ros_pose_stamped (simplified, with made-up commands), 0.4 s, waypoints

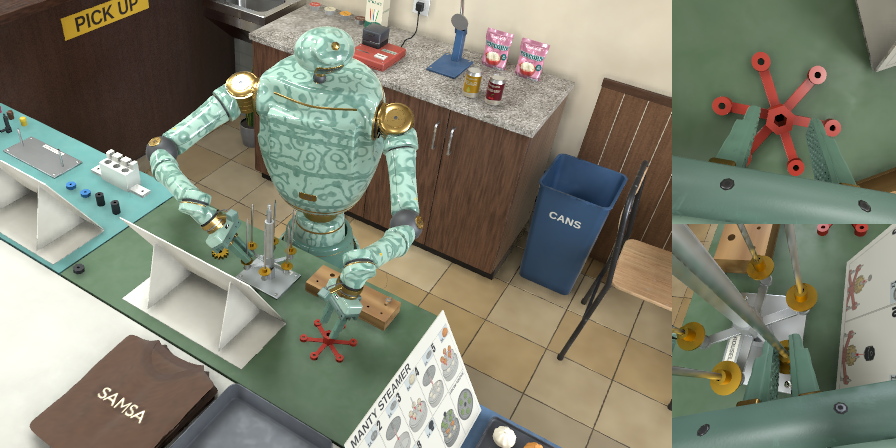R 514 -56 105, -4 68 -73, 100 7 1, 11. L 641 228 57, 22 -25 -94, -73 -69 1, 46. Base. Camera 1768 511 1356, -75 -19 -63, -29 95 6
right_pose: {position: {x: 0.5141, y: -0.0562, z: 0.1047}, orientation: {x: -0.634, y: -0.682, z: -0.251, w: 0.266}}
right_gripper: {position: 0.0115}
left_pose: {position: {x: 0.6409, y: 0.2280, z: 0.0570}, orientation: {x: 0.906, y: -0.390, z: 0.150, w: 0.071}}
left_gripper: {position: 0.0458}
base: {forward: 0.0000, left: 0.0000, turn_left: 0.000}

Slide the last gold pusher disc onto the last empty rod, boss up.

right_pose: {position: {x: 0.5137, y: -0.0632, z: 0.1132}, orientation: {x: -0.634, y: -0.681, z: -0.251, w: 0.267}}
right_gripper: {position: 0.0235}
left_pose: {position: {x: 0.6435, y: 0.2265, z: 0.0246}, orientation: {x: 0.906, y: -0.387, z: 0.156, w: 0.068}}
left_gripper: {position: 0.0418}
